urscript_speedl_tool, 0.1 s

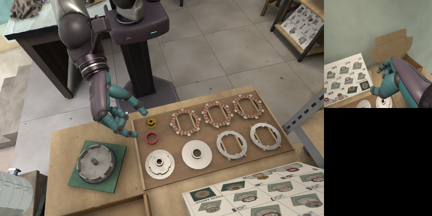R -79 373 201, 72 65 -24, -32 0 -95, 26, tips 15 18 125, 15 75 125, 6 43 74, -10 40 66, -22 39 60. Camera 689, -5 84 54, 100 6 0

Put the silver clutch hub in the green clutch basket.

speedl(in_tool([-0.094, -0.001, 0.078, 0.00, 0.00, 0.00]), a=5)
rq_move(185)
set_thumb([0.000, 0.000, 0.000])
set_index([0.000, 0.000, 0.000])
set_middle([0.000, 0.000, 0.000])
set_ring([0.000, 0.000, 0.000])
set_little([0.000, 0.000, 0.000])
